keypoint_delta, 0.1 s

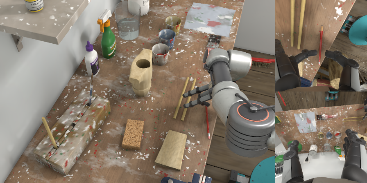R 298 570 1117, 0 100 0, -33 0 -94, 126, tips 0 -75 145, 23 74 147, 0 74 147, -23 74 147. L 249 959 713, -19 98 1, 98 19 -8, 18, tips 0 19 129, 23 -103 129, 0 -17 130, -23 -99 132. Camera 1009, -2 77 64, 100 2 0

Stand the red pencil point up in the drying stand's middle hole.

R500500500i500500500m500500500 L494526501504501500495499501t500500500i500500500m500500500r500495496
